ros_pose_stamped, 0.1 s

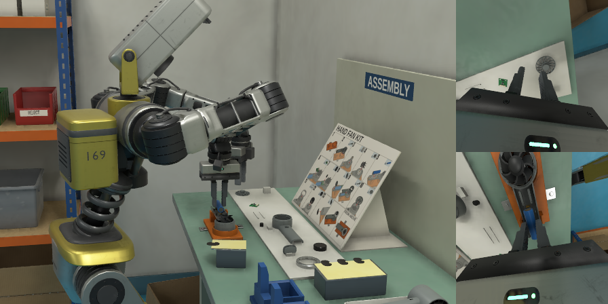R 334 98 68, -1 0 -100, -96 27 1, 17. L 504 287 67, 0 -1 -100, 75 66 0, 30. Base. Camera -391 -1391 604, 44 87 -23, 89 -45 1
right_pose: {position: {x: 0.3343, y: 0.0981, z: 0.0682}, orientation: {x: 0.603, y: -0.798, z: -0.002, w: 0.002}}
right_gripper: {position: 0.0166}
left_pose: {position: {x: 0.5040, y: 0.2868, z: 0.0670}, orientation: {x: 0.414, y: 0.910, z: -0.002, w: 0.002}}
left_gripper: {position: 0.0305}
base: {forward: 0.0000, left: 0.0000, turn_left: 0.000}

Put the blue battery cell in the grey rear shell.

right_pose: {position: {x: 0.3348, y: 0.0982, z: 0.0561}, orientation: {x: 0.603, y: -0.798, z: -0.003, w: 0.001}}
right_gripper: {position: 0.0097}
left_pose: {position: {x: 0.5040, y: 0.2868, z: 0.0669}, orientation: {x: 0.414, y: 0.910, z: -0.002, w: 0.002}}
